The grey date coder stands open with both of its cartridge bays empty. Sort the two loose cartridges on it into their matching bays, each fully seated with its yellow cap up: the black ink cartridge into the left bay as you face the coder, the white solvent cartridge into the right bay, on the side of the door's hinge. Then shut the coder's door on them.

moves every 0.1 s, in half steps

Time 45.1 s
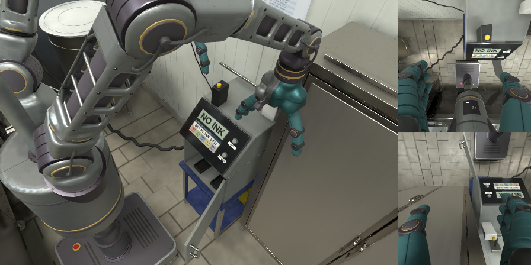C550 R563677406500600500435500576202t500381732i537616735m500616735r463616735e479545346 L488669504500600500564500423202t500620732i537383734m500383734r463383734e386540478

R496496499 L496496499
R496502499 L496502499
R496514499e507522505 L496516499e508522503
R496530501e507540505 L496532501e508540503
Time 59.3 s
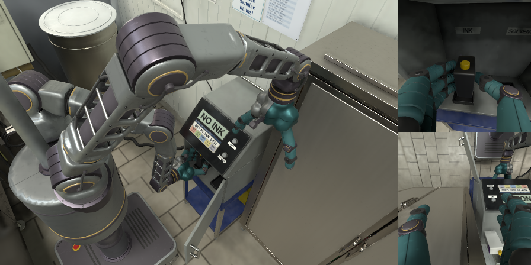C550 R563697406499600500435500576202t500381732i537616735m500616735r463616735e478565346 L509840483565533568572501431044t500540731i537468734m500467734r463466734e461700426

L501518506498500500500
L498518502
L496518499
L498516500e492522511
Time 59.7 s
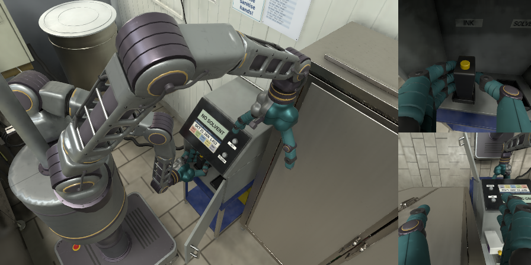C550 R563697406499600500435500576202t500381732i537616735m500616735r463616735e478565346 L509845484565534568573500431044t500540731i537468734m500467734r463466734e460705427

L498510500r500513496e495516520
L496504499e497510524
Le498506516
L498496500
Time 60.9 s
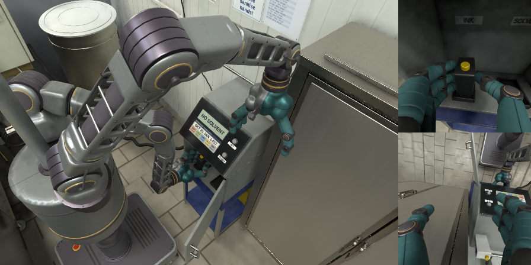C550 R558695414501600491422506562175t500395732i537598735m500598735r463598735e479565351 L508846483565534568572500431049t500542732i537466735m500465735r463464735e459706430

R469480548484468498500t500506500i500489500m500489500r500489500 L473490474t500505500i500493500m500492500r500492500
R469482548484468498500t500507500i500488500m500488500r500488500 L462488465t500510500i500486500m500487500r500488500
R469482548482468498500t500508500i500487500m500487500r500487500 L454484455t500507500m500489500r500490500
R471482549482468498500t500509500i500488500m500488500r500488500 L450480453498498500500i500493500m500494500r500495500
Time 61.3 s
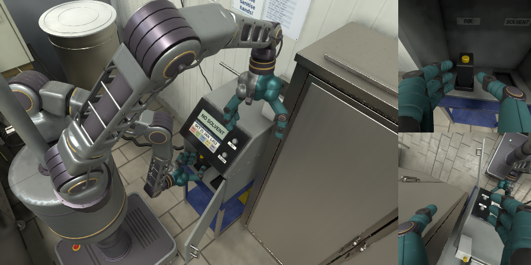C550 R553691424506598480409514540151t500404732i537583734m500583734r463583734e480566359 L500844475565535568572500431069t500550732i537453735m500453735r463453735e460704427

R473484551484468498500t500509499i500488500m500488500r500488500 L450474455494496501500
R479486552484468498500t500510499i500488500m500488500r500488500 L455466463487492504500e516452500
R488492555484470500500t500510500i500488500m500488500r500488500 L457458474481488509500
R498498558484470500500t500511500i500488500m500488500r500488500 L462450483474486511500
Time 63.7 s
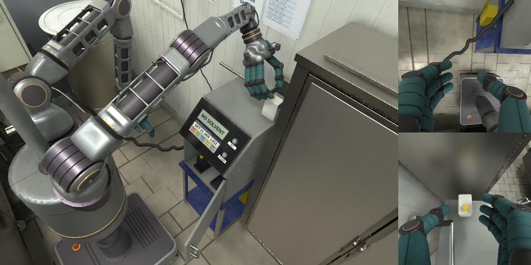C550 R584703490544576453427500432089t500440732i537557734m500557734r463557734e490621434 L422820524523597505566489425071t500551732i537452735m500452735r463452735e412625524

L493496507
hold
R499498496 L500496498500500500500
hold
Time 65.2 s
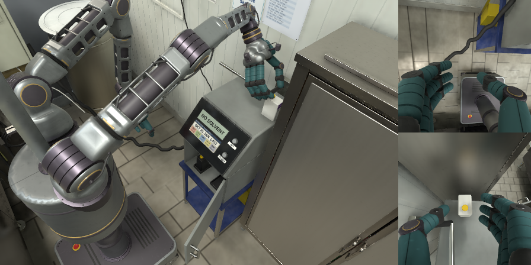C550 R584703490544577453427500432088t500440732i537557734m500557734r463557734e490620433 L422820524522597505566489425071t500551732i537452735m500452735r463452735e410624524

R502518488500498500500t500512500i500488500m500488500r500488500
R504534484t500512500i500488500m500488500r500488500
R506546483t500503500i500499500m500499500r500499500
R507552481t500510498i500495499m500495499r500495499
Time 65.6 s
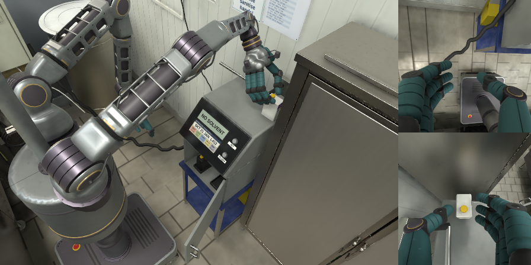C550 R586712487545576453428500431066t500451732i537546734m500546734r463546734e492620432 L422820524522597505565489425071t500551732i537452735m500452735r463452735e410624524

R509550481t500501500i500499500m500499500r500499500
R508536485t500507499i500495500m500495500r500495500
R505520491t500499501i500499501m500499501r500499501
R501506494t500504500i500498500m500498500r500498500
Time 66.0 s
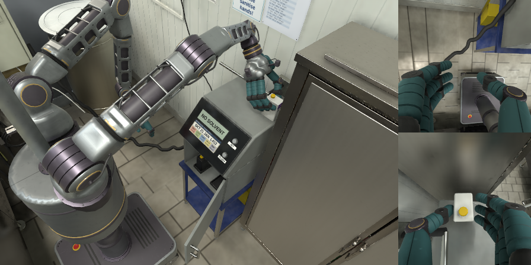C550 R587719485545576453428500431058t500456731i537543735m500543735r463543735e494623431 L422820524522597505566489425071t500551732i537452735m500452735r463452735e410624524

R497500495t500498501i500501500m500501500r500501500
hold
hold
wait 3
R498498498
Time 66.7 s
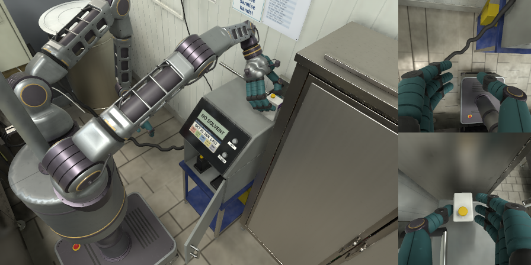C550 R587719485545576453428500431060t500455732i537543735m500543735r463543735e494623431 L422820524522597505565489425071t500551732i537452735m500452735r463452735e410624524

hold
Rr500499500
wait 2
Rt500505500i500495500m500495500r500495500
hold
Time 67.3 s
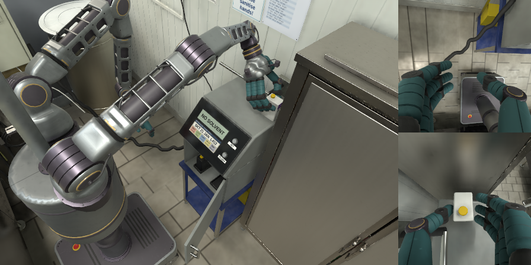C550 R587719485545576453428500431058t500456732i537542735m500542735r463541735e494623431 L422820524522597505565489425071t500551732i537452735m500452735r463452735e410624524

Rt500505500i500495500m500495500r500495500
Rt500499500i500495500m500495500r500495500
Rt500499500i500495500m500495500r500495500
Ri500495500m500495500r500495500
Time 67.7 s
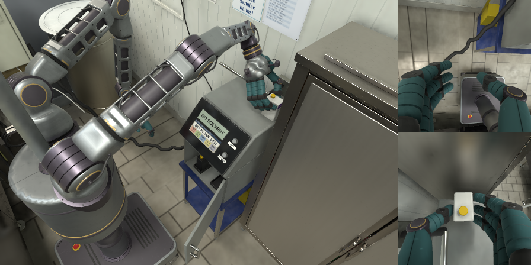C550 R587719485545577453428500431050t500458732i537536734m500536734r463536734e494623431 L422820524522597505566489425071t500551732i537452735m500452735r463452735e410624524

Ri500495500m500495500r500495500
Ri500495500m500495500r500501500
Rt500502500i500500499m500499500r500499500
Rt500510498i500497499m500497499r500496499
Rt500519495i500493498m500493498r500491498
Rt500523492i500489497m500489496r500488496
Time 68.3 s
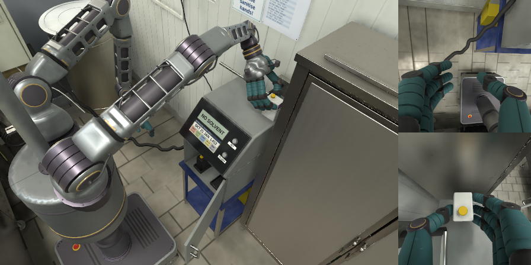C550 R587719485544577453428500431045t500459732i537532734m500532735r463533735e494623431 L422820524522597505566489425071t500551732i537452735m500452735r463452735e410624524

R499494496t500522493
R499490496t500522493i500488497m500488496r500487496
R499482496500498500500
R497472495
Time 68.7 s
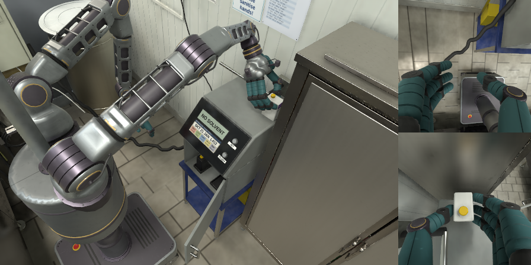C550 R587719485545576453428500431044t500460732i537532734m500532734r463532734e494622431 L422820524522597505566489425071t500551732i537452735m500452735r463452735e410624524

R486470496500494500500
R473472494500488500500
R457478492500480500500e497440461
R443484490502472500500
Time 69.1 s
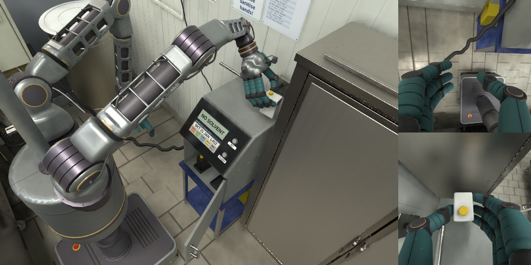C550 R582714485550576458435500424044t500460732i537532734m500532734r463532734e493611425 L422820524522597505565489425071t500551732i537452735m500452735r463452735e410624524

R433492489502468502500
R429492490500468502500
R433494491497468504500
R439498492497472506500
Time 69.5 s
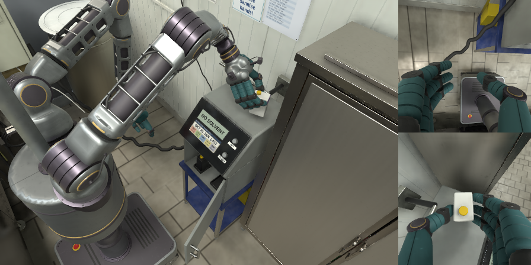C550 R570714484559575471455502411044t500460732i537532734m500532734r463532734e488593413 L422820524522597505565489425071t500551732i537452735m500452735r463452735e410624525

R449504491499478506500
R465508493499486504500
R481514493499492504500
R492520497
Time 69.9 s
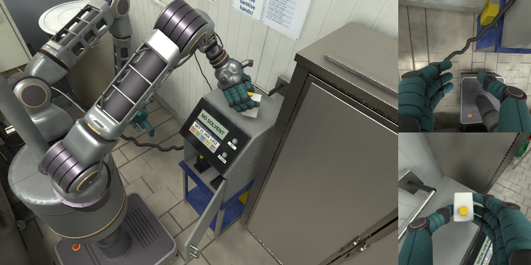C550 R560716483563576482471501404044t500460732i537532734m500532734r463532734e486587408 L422820524522597505565489425071t500551732i537452735m500452735r463452735e410624525

R498518498
R498512498
R499504496
hold
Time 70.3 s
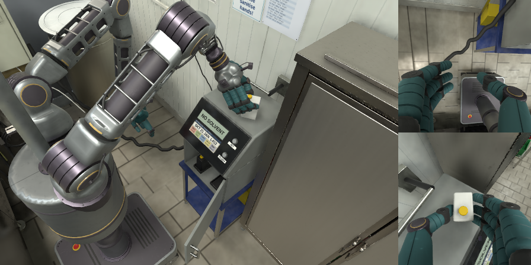C550 R560719483562576481470500404044t500460732i537532734m500532734r463532734e487589409 L422820524522597505565489425071t500551732i537452735m500452735r463452735e410624524

hold
hold
Rt500512497i500493498m500493498r500493498
R497498495t500501500i500499500m500499500r500499500
R497496495t500499500i500501500m500501500r500501500
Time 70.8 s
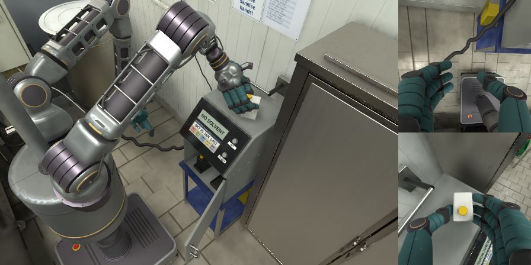C550 R560719483562576481470500404046t500458732i537532735m500532735r463533735e487589409 L422820524522597505565489425071t500551732i537452735m500452735r463452735e410624524

R499494496500500500500t500499500i500502500m500502500r500502500
R499496496499500496500t500499500i500503500m500502500r500502500
R496498497497502492500t500498500i500503500m500503500r500503500
R492504499494504485500t500493500i500511500m500511500r500510500
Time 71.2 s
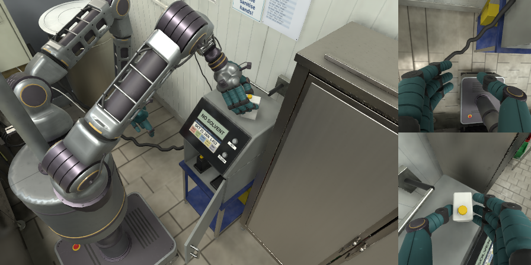C550 R560719483565573479470500405052t500455732i537536735m500536735r463536735e486589410 L422820524522597505566489425071t500551732i537452735m500452735r463452735e410624524

R492506501491504477500t500486499i500516500m500515500r500515500
R492510501490504470500t500488500m500513500r500513500
R492512503489506466500t500495500
R492512503487506464500t500501500
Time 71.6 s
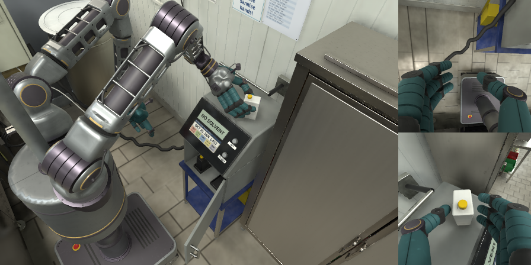C550 R559722484577556471466499406078t500444732i537550735m500550735r463550735e481595424 L422820524522597505566489425071t500551732i537452735m500452735r463452735e411624524

R491510505487506464500e470568585
R492508503490504468500
R494506499491504475500
R496502497494502483500
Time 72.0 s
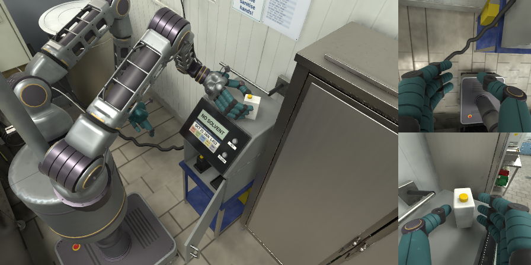C550 R558723485586537465463500407077t500446732i537551735m500551735r463551735e475606438 L422820524522597505566489425071t500551732i537452735m500452735r463452735e411624524

R496500497495500489500
hold
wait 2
R501498496
hold
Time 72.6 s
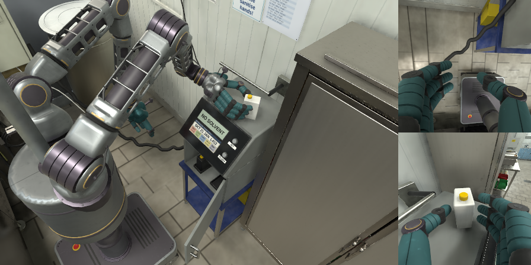C550 R558723485587534465463500407076t500446732i537551735m500551735r463551735e473609441 L422820524522597505565489425071t500551732i537452735m500452735r463452735e410624524

hold
hold
R501498496
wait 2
R501496496
hold
Rt500505500i500495500m500495500r500495500
hold
Rt500505500i500495500m500495500r500494500
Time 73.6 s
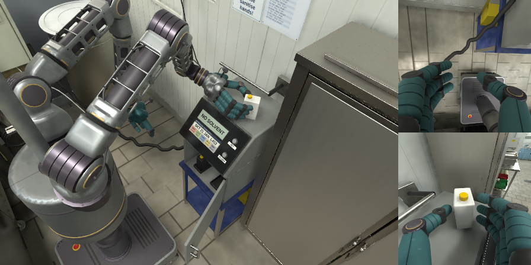C550 R558723485587534465463500407070t500449732i537547735m500547735r463547735e474609441 L422820524522597505565489425071t500551732i537452735m500452735r463452735e410624524

Rt500505500i500495500m500494500r500494500
Rt500505500i500495500m500494500r500494500
Rt500505500i500495500m500495500r500494500
Rt500505500i500495500m500495500r500494500
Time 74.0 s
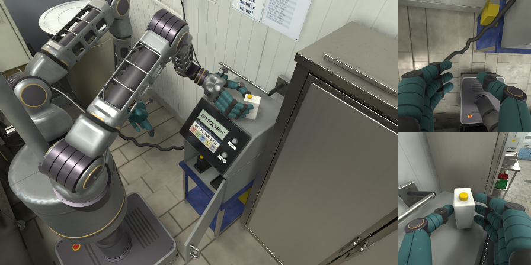C550 R558723485587534465463500407058t500454732i537541735m500541735r463540735e474609441 L422820524522597505565489425071t500551732i537452735m500452735r463452735e410624524

Rt500505500i500495500m500495500r500494500
Rt500505500i500495500m500495500r500494500
Rt500505500i500495500m500495500r500494500
Rt500500499i500495500m500495500r500499500
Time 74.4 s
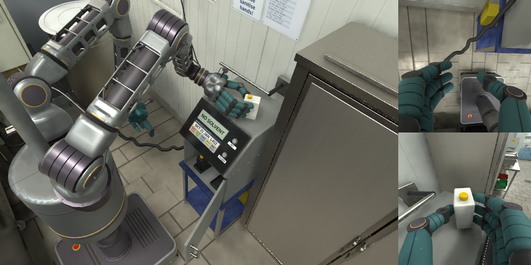C550 R558723485587534465463500407048t500459732i537535735m500535735r463535735e474609441 L422820524522597505565489425071t500551732i537452735m500452735r463452735e410624524

Ri500495500m500495500
Ri500495500m500500499r500500499
Ri500499500
Rt500508499i500497499m500495499r500495499
Rt500517496i500493498m500490498r500490498
Rt500523493i500489496m500487496r500487496
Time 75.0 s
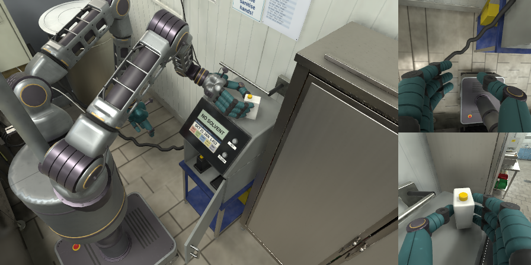C550 R558723484587534465463500407045t500459732i537531735m500532734r463534735e474609441 L422820524522597505565489425071t500551732i537452735m500452735r463452735e410624524

Ri500489496m500488496
R498494498i500489496m500487496
R496488497i500489497m500488497r500488497
R492476499
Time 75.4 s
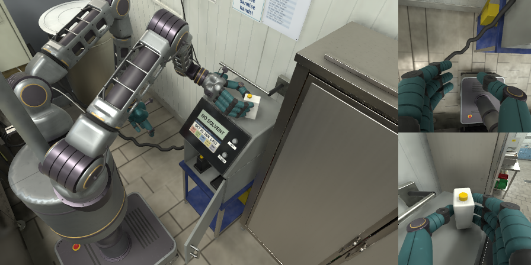C550 R558723485587534465463500407044t500459731i537531734m500532734r463533734e473608441 L422820524522597505566489425071t500551732i537452735m500452735r463452735e410624524

R486462498
R475460492
R462464485
R446474470
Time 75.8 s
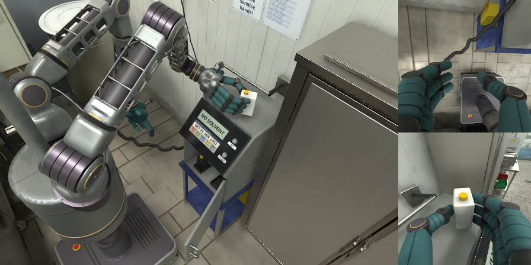C550 R551716483587534466464500407044t500459731i537531734m500532734r463533734e471602438 L422820524522597505565489425071t500551732i537452735m500452735r463452735e410624524

R429484458e485478494
R416494450
R411498445
R411506445
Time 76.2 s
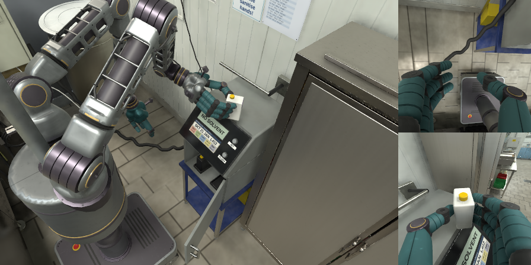C550 R533715473588534467465501406044t500459731i537531734m500532734r463533734e466594436 L422820524522597505565489425071t500551732i537452735m500452735r463452735e410624525

R412516448
R418530450498506502500
R423542455e488526529
R427552460e491540537
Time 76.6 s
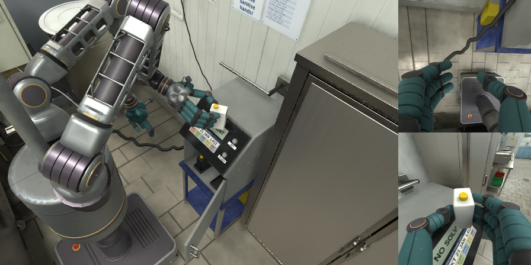C550 R516723464588535467464500407044t500459731i537531734m500532734r463533734e461594439 L422820524522597505565489425071t500551732i537452735m500452735r463452735e410624524

R430564464500504502500
R432574466
R432578466
R434578469
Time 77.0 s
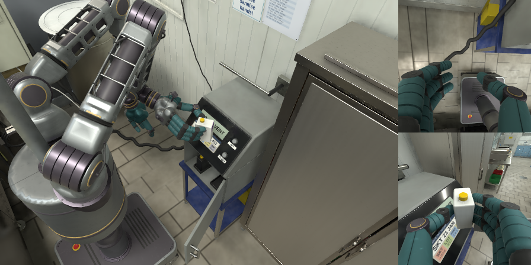C550 R501739457588535466464501407044t500459731i537531734m500532734r463533734e456605449 L422820524522597505566489425071t500551732i537452735m500452735r463452735e410624524

R436576469499502504500
R434576469
R434576467501502504500e482572540
R436576467
